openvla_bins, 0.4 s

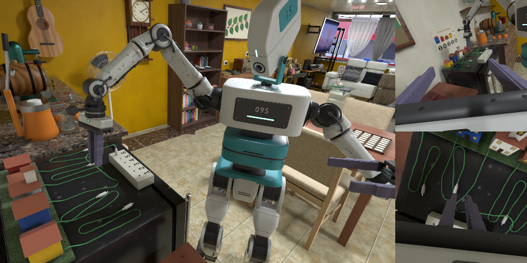R -365 106 783, -11 96 26, -83 -24 51, 21. L 363 104 545, -98 -8 20, 21 -26 94, 128. Base. Camera 590, 7 -90 -42

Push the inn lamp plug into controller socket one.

129 165 116 157 162 129 41 128 128 128 128 128 128 255 128 128 128
